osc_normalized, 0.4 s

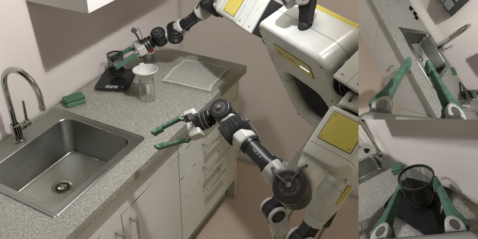R 524 -892 98, 93 -8 -36, -9 -100 -1, 78. L 624 -84 178, 82 -40 -42, -16 -85 49, 39. Camera 1098 1244 1171, -32 -77 -55, -91 41 -4

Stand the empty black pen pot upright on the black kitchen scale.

[0.001, -0.008, -0.123, -0.022, 0.003, -0.007, -0.16, 0.000, 0.000, 0.000, 0.000, 0.000, 0.000, 0.37]
